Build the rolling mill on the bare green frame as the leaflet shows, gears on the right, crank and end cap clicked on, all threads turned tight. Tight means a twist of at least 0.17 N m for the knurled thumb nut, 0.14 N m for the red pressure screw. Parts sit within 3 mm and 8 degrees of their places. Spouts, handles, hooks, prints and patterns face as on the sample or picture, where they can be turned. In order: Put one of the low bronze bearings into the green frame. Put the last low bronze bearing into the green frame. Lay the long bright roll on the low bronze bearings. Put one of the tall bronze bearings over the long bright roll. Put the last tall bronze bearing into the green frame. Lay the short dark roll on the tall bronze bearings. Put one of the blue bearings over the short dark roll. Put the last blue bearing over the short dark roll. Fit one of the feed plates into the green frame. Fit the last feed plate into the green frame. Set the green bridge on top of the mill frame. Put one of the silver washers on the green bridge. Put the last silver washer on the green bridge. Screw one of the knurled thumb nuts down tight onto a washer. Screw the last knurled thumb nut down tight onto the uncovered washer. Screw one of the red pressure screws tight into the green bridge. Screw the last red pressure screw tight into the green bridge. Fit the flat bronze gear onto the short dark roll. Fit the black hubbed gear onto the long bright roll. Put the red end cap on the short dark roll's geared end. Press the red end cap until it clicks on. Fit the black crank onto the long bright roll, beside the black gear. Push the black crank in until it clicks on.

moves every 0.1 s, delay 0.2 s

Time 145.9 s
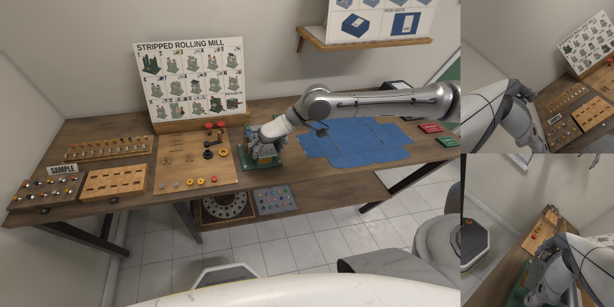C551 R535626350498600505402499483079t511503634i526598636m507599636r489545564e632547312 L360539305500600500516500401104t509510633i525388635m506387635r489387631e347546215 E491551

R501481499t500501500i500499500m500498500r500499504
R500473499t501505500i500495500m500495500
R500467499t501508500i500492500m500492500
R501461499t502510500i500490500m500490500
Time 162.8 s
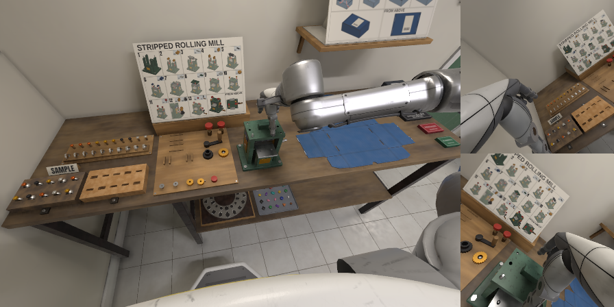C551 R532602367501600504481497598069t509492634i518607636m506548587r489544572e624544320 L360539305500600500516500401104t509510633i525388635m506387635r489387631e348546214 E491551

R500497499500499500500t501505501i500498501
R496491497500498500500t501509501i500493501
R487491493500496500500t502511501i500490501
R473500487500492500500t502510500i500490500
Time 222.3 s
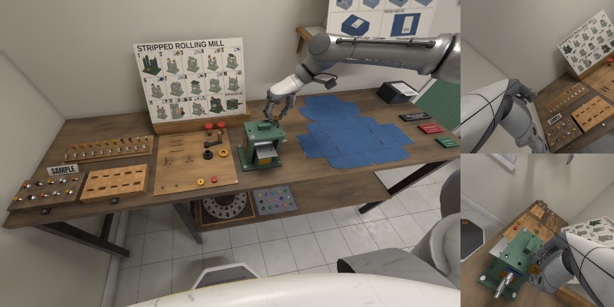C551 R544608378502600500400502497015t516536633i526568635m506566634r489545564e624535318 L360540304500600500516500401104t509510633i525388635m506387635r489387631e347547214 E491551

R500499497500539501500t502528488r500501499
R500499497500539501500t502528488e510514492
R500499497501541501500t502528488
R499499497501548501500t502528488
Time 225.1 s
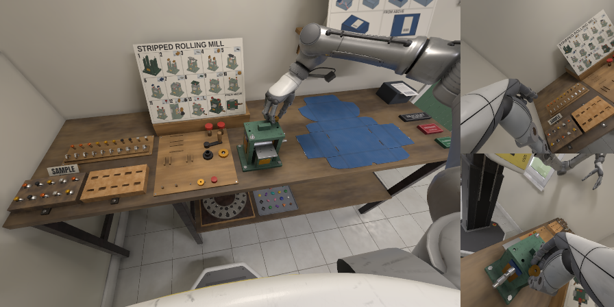C551 R544608377499600501418500443020t516532634i526569635m507568635r489543571e615542327 L360540305500600500516500401104t509510633i525388635m506387635r489387631e347547214 E491551

R503499498500541499500t503529489i498485495m499488495e529491480
R504499497500553499500t503532487i498484494m499487494r500500497
R503499497500555500500t503532487i497483494m499486494r500500497
R502499498500556500500t503531487r500500497e532481469
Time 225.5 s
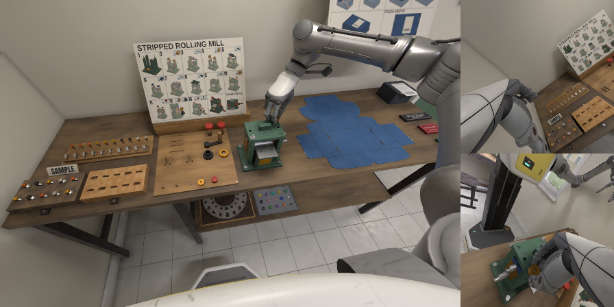C551 R544608377500600500419500441016t516534634i526568635m507566634r489544569e615542327 L360540304500600500516500401104t509510633i525388635m506387635r489387631e348547214 E491551

R502499498501553500500t503531487m500487494r500500497
R502499498501546500500t503531487i497482494r500501497e515474479
R501499498501541501500t503531487r500501497
R501500497501540501500t503531487r500501497e510498488
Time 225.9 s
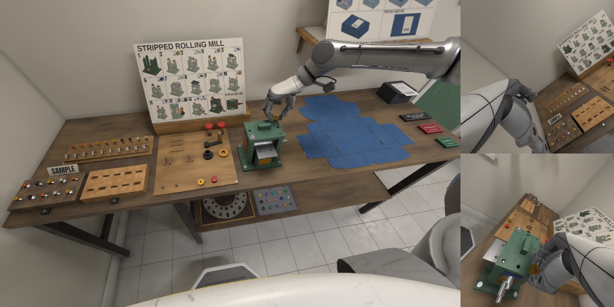C551 R544608378501600499400501505015t516535634i526568635m506565634r489544566e627534316 L360540304500600500516500401104t509510633i525388635m506387635r489387631e347547214 E491551

R500500497501539501500t503531487e512520491
R500500497501540501500t503531486r500501498
R500500498501546500500t503531486
R499499498501552500500t503531487i496482493r500502499
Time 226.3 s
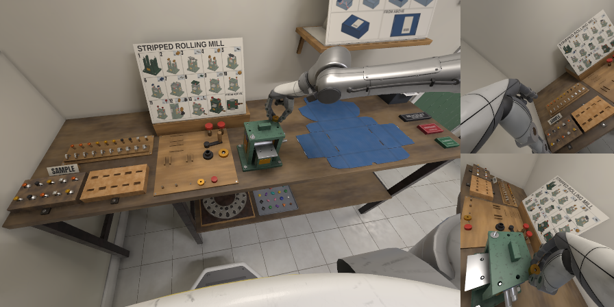C551 R544608377501600499423501564015t516535634i526567636m507566634r489545562e632532310 L360540305500600500516500401104t509510633i525388635m506387635r489387631e348547215 E491551

R499499499501556500500t502530487
R500499500501556500500t502530487
R500499500501556499500t503531487i496484494
R502499500501554499500t502531487m499483493e460505535
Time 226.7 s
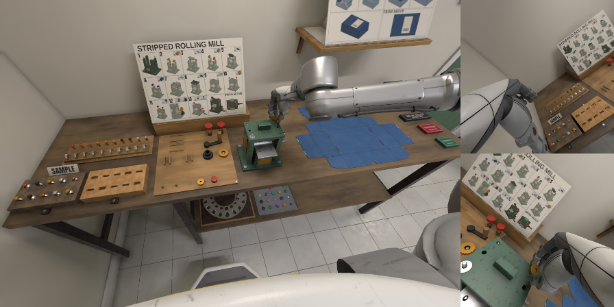C551 R544608377500600499481501598015t516535634i527567635m507567635r489547560e629541314 L360540305500600500516500401104t509510633i525388635m506387635r489387631e347547215 E491551

R504499499501537498500t502530487i497488495m499481492
Rt502530487i498490496
R506499498500504499500t502530487m499480491
Rt502530487
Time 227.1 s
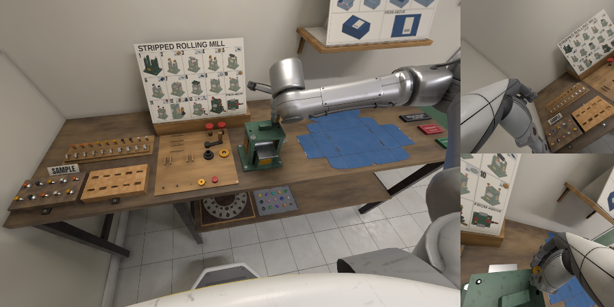C551 R544608377499600500547500588014t516536633i525562634m507570636r489547560e617545326 L360541305500600500516500401104t509510633i525388635m506387635r489387631e348547214 E491551

R502499498500500500500t502530487
Rt502530487
Rt502529487
Rt502529487m497479490
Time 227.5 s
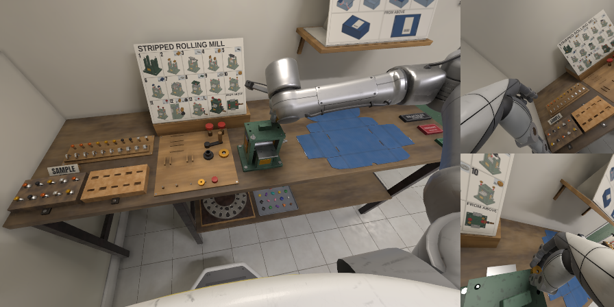C551 R543608377500600500550500587013t516536633i526562634m508570636r489547560e616545327 L360540304500600500516500401104t509510633i525388635m506387635r489387631e348547214 E491551

R501499499t502529487i497492496
Rt502529487
Rt502528488i498492497
Rt502528488
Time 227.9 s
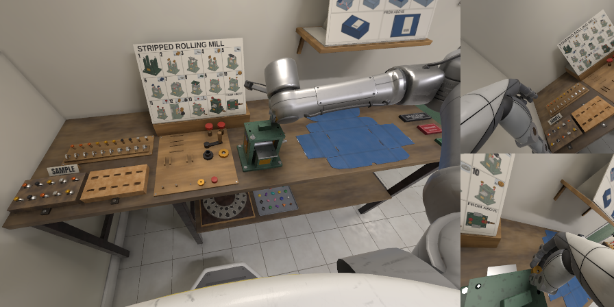C551 R543608377500600500549500587013t516537633i526562634m506570636r489547560e615545327 L360540304500600500516500401104t509510633i525388635m506387635r489387631e348547214 E491551

Rt501528488
R501499499t501528488m500478490
Rt501528488
Rt501528488i498493497
Rt501528488
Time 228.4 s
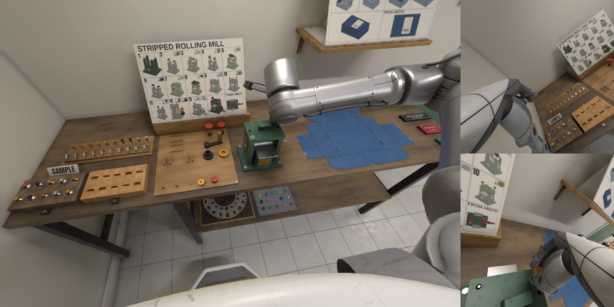C551 R542608377500600500549500587012t516537633i526561634m506570635r489547560e615545328 L360540305500600500516500401104t509510633i525388635m506387635r489387631e348547214 E491551

R503499498500492500500t500518494i499496499m500486495
R506499498499471500500t500503499i500499500m500497499
R507499498499452500500t500499500i501500500m500501500
R508500498500442501500i500500499e540487462
R506500498501441501500t500501499i500500499m500502500e534484465
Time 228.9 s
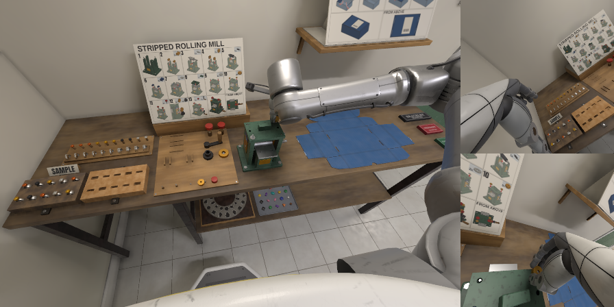C551 R543608377500600500535500594014t516536634i526562634m506570636r489547560e619545325 L360541305500600500516500401104t509510633i525388635m506387635r489387631e348547214 E491551

R504500499500441501500i499499499e522482474
R502500499500444501500t500499499i499500499m500504500e511477484
R502498500500451502500m500502500
R502498500500457502500t500498500i499498499
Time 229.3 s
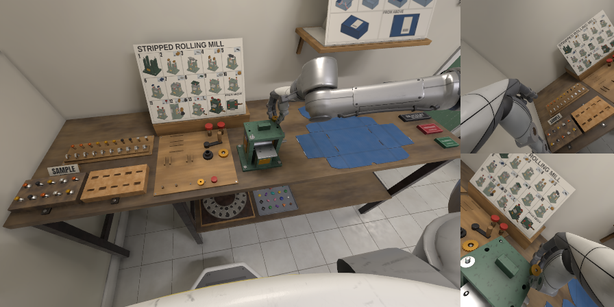C551 R544609377502600499456502590020t516533633i527567635m506572636r489547560e631539312 L360540305500600500516500401104t509510633i525388635m506387635r489387631e347547215 E491551

R502497501500460501500t500499500m500499500
R501498501501460501500e489503513
R500498500500459501500i499496498e490522516
R500498498500466501500t500499502i499501501m501497500r500496511
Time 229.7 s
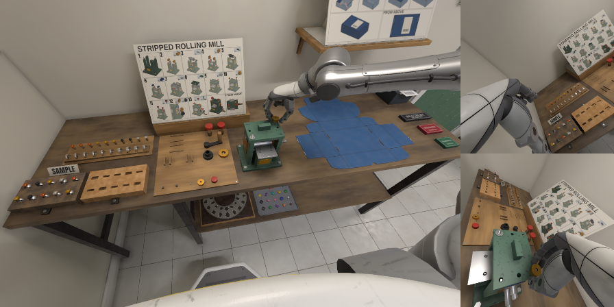C551 R544609377501600499412502547024t516531633i526569635m506573636r489547560e630530312 L360540305500600500516500401104t509510633i525388635m506387635r489387631e347547215 E491551

Rt500502502i499503501m501495500
R501498499500498501500t500502501m500494500
R500499499500506501500t501505500i500502500m500494500
R500500499500510500500t501513496i500494499m499493497r500501500
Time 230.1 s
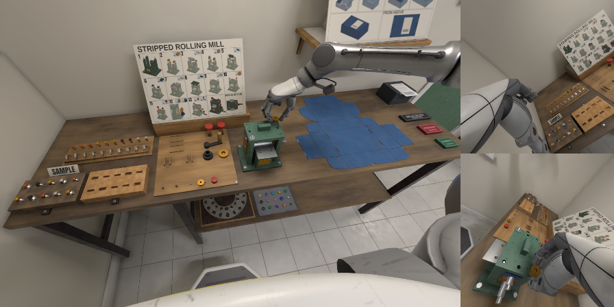C551 R544609377500600500400500505023t515531634i525571635m507570636r489543569e627537316 L360541305500600500516500401104t509510633i525388635m506387635r489387631e347548214 E491551

R501500499500514499500t503526490i499487496m499488494r500500497
R501500499500518500500t504533486i498484495m499485492
R501499499500520500500t504535484i497484495m499484492r500500497
R500498498500520500500t505539481i497482493m499482491r500500497
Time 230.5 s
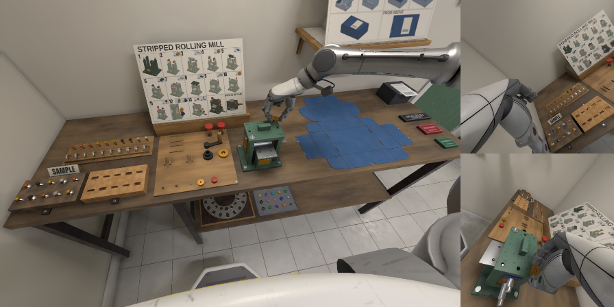C551 R544609377501600500402501518017t516535634i526568635m506567635r489544570e628536315 L360541305500600500516500401104t509510633i525388635m506387635r489387631e347548214 E491551

R500499499501520500500t505542477i496480492m500480489r500500497e503495495
R499499499501520501500t506543476i496478491m501479489r500500497
R500499499501520501500t505543476r500501497
R499499497500520500500t505543476i496480492m495479489r500501497
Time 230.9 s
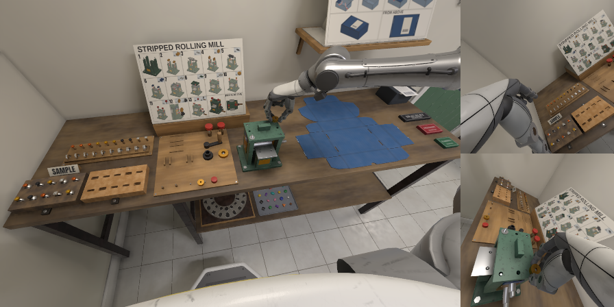C551 R544609377501600500410501544015t516536634i526568635m506567635r489543566e630533312 L360541305500600500516500401104t509510633i525388635m506387635r489387631e347548215 E491551

R499499497500520500500t505541478i496482493m493480490r500501497
R499499497500520500500t505538481i496483493m495482491r500501498
R499499499501520500500t504537482m499484492
R498499499501520500500t504536483m501486494r500502499
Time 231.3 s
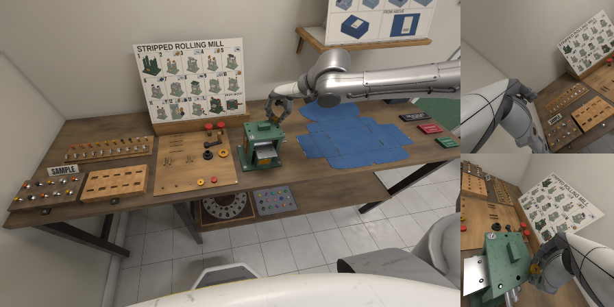C551 R544608377500600500425501567015t516536634i526568635m506566634r489544562e632534310 L360540305500600500516500401104t509510633i525388635m506387635r489387631e347547214 E491551

R498499498500521500500t504536482m500488494e497506505
R497498498500519500500t502523491i498488496m500493497
R497498498500514500500t500504499i500498499m499498499r500499501
R497498498501501500500t500499500i499500500m500501500
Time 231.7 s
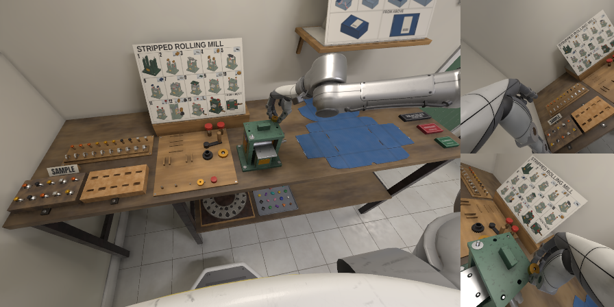C551 R544608377500600500446500584014t516536633i526569635m506564633r489546560e632538310 L360540305500600500516500401104t509510633i525388635m506387635r489387631e347547215 E491551

R498499498500477500500i499501500
R499500498499459500500t500501499i500501500m500500499e497478499
R500499499500456500500t500500499i500501500m500500499
R499498499501459500500t500497500i500504500m500503500
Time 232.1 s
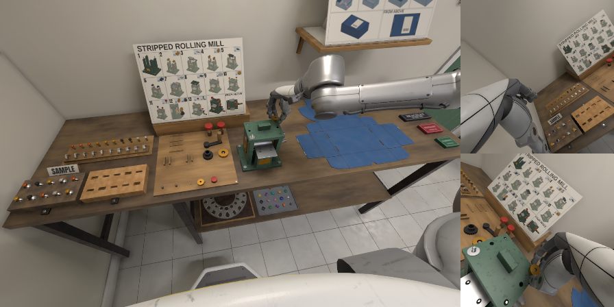C551 R544608377500600500452500588018t516533634i526570635m505565634r489546561e632537310 L360540305500600500516500401104t509510633i525388635m506387635r489387631e347547215 E491551

R499498499500460500500i500504500m500504500e489501513
R500498500500458500500i500502500e489520517
R500499499499460501500t500500501i499498501m502505502r500498510
R500499499499477501500t501503500i499494500
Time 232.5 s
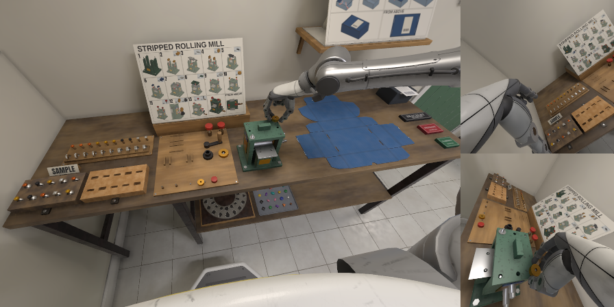C551 R544608377501600500411501545022t516532633i526573635m505568633r489545561e629531312 L360540305500600500516500401104t509510633i525388635m506387635r489387631e347547215 E491551

R500498499499495501500t501504500i500491500
R501499498500505500500t500499500i500494500
R501499498500509500500t500499500i499500500
R502499499500514499500t502520494i498492497m499491497r500500499
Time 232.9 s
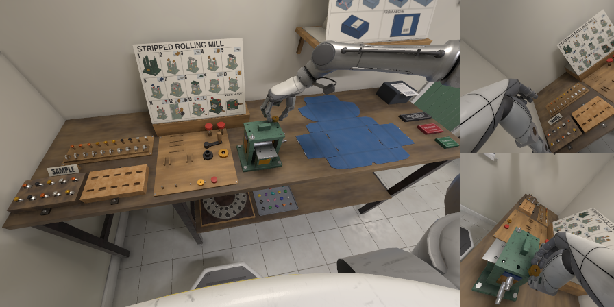C551 R544608377500600500400500506023t515532634i526569635m507573635r489543571e627537316 L360540305500600500516500401104t509510633i525388635m506387635r489387631e347547214 E491551

R502500500500518499500t504534487i498485494m499484494r500500497
R501499500500519500500t502522492i499489496m500490496
R500499499500519500500t502522492i498487495r500500497
R500499499501520500500t502526489i497485494m500491496r500500497e504493494
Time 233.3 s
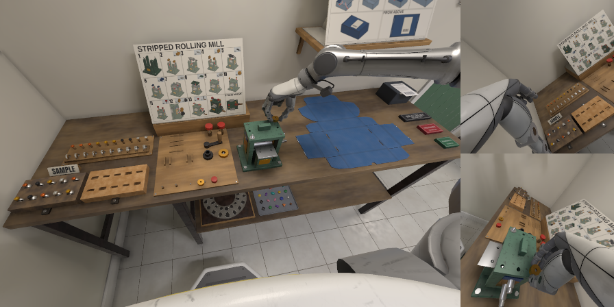C551 R544608377501600500403501524017t516535634i526568635m506568634r489544570e629535314 L360540305500600500516500401104t509510633i525388635m506387635r489387631e347547215 E491551

R500499499501520500500t503531486i496483493m499489495r500500497
R500499499501520501500t504536483i496482493m499487494r500500497
R501499500500520501500t505539480i496480492m499484493r500501497
R501499501500520500500t505543477i496479491m499481491r500501497
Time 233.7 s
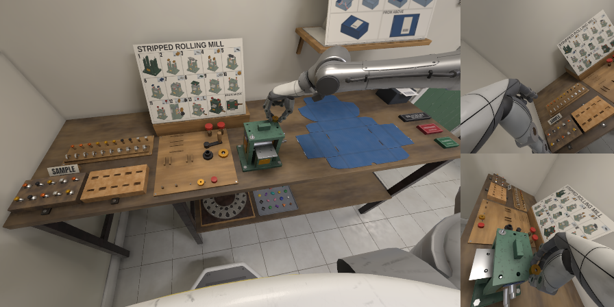C551 R544608377501600500413501549015t516535633i527566634m507568634r489544566e630532312 L360540305500600500516500401104t509510633i525388635m506387635r489387631e347547215 E491551

R501499501500521500500t505542477r500501497
R500499501501521500500t505542477r500501498
R500499501501521500500t505542477
R501499501500521500500t505542477i493482492r500502499
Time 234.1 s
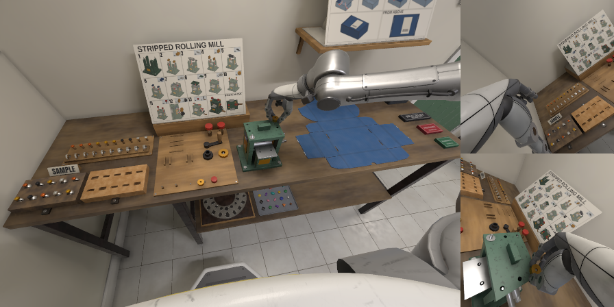C551 R544609377500600499429501570013t516536633i529564634m506568634r489545562e632535310 L360540305500600500516500401104t509510633i525388635m506387635r489387631e347547215 E491551

R501498502500520500500t503531486i495488495m500486494r500501499
R502498503501516500500t501509497i499497499m500495498r500499500e496503505
R504498503501506500500t500499500i502502500m500499500
R505499502500482500500
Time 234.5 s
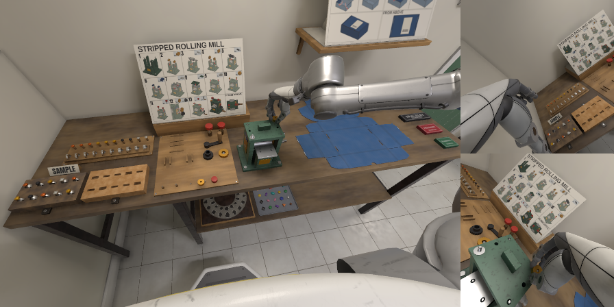C551 R543609377500600499451500587012t516537633i526561633m506570634r489547560e632539311 L360541305500600500516500401104t509510633i525388635m506387635r489387631e348547215 E491551

R504500501499461499500t500501500i501503501m500500499e499479497
R504499501500456500500t500501499i501502500e494474501
R503499502500459500500t500498499i501503500m500503500
R502499502500460500500i500503499m500504500e490497511
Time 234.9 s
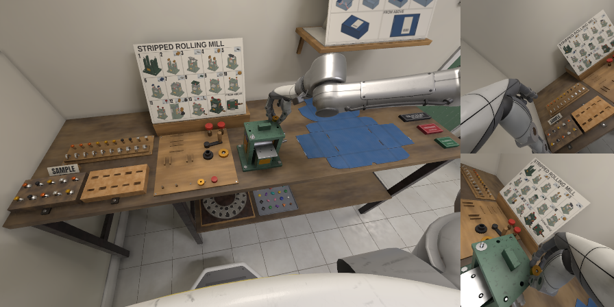C551 R544608377501600499435501576017t516533634i529564634m506570634r489545561e632535310 L360540305500600500516500401104t509510633i525388635m506387635r489387631e347547215 E491551

R501499500500458500500t500498500m500502501e490516515
R500499498499458501500t499498502i497503501m501501502r500498511
R499498498499472501500t500501502i496504502m501497502
R499497498499491501500t500503501m501493501
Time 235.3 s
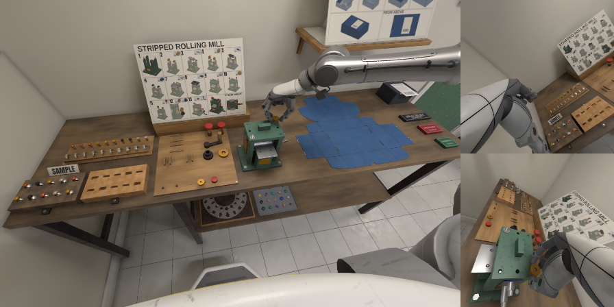C551 R545608378501600501404501528023t516532633i530569634m506573634r489545561e629532314 L360540305500600500516500401104t509510633i525388635m506387635r489387631e348547215 E491551

R500498497500504500500t501506500m500494500r500501502
R500499498500508500500t501505500m500494500
R501500499500512500500t502516495i499491498m500493497r500501498
R501500499500516500500t504532486i498483495m499486492r500500497
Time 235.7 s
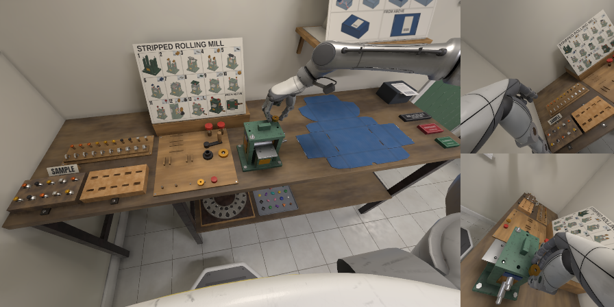C551 R544608377500600500400500508022t516532635i526573636m507568636r489543572e627535316 L360540305500600500516500401104t509510633i525388635m506387635r489387631e347547214 E491551

R501499498500519500500t506546475i497477491m499478487r500500497
R500499498500520500500t506545475r500500497
R500499498500520501500t506545475i496478491m497477488r500500497
R499498496501520501500t506545475r500500497
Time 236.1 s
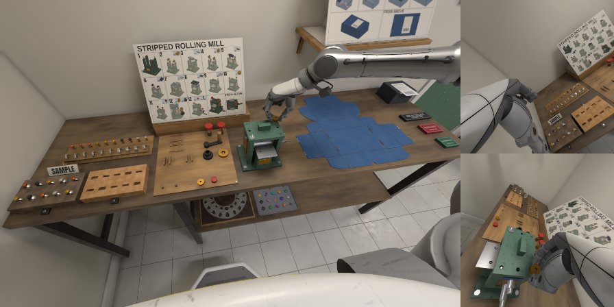C551 R544608377501600500404501528015t516536634i526568635m508567635r489544569e629533313 L360540305500600500516500401104t509510633i525388635m506387635r489387631e347547214 E491551

R499499496501520500500t506543477i496480493m494478489r500500497
R499499496500520500500t505540480i497482494m494479490r500501497
R499499496500520501500t505537483i497484495m493481491r500501497
R498499496500520501500t505533485i496486495m494483492r500501497
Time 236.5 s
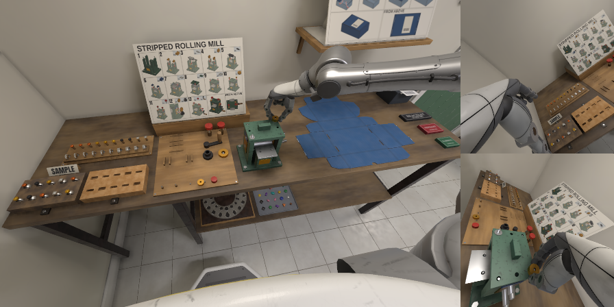C551 R544608378501600500416500554016t516536634i526568635m512567635r489544565e631532310 L360540304500600500516500401104t509510633i525388635m506387635r489387631e347547214 E491551

R497499495500520500500t504529488i496487495m497490495r500501498
R496499496500520500500t504525490i496488496m500497499e498507504
R496499497500521500500t503524491i497487496r500501499
R497499498500520500500t504528488i497485495m500492497
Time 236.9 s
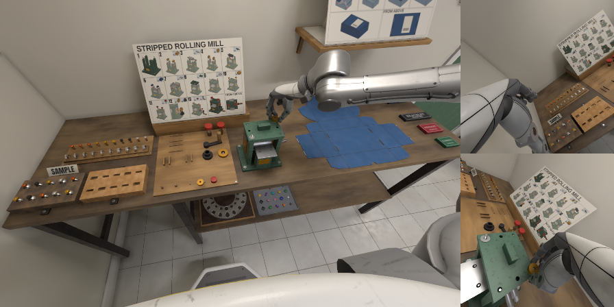C551 R544608377500600500433500574013t516537634i527570635m506562633r489545561e632535309 L360540304500600500516500401104t509510633i525388635m506387635r489387631e347547214 E491551

R497499498500513500500t504530487i497484495m500490496
Rt504530487
Rt504532486i496484494
R497499498500501500500t504531486
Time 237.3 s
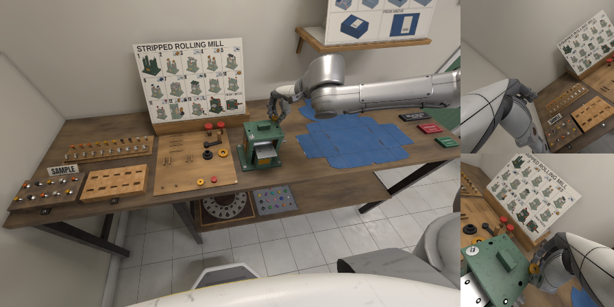C551 R544608377500600500452500588014t516536634i527569635m506564634r489546560e632538311 L360540305500600500516500401104t509510633i525388635m506387635r489387631e347547215 E491551

Rt504531486
Rt504532486i497483494
R500499499500500500500t504533485m500490495
Rt504533485
Rt504533485i496482493m500491496
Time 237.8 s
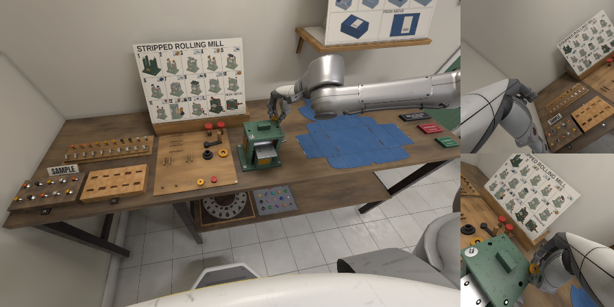C551 R544608377500600500454500589014t516536634i526569635m506564634r489546560e631538311 L360540305500600500516500401104t509510633i525388635m506387635r489387631e347547215 E491551

Rt504532485
Rt504529487i496483494m500493497
R497499498t501514496i498492498m500497499
R496498498t500499500i501500500m500500499
Ri500501500m500500499
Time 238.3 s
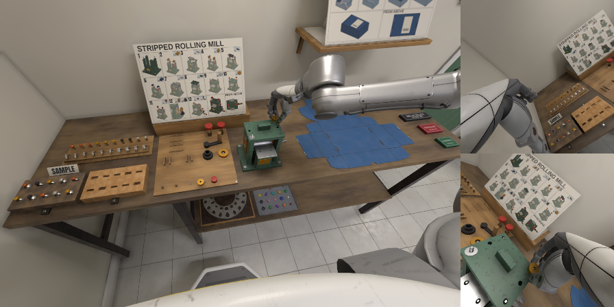C551 R545608377500600500454500589013t516537634i527570635m506562634r489546560e632538310 L360540305500600500516500401104t509510633i525388635m506387635r489387631e347547215 E491551

R496499498m500501500
Rt500501500i500501500
Rt500500499i500502500m500501500
Rt499496499i500506500m500506500r500499502
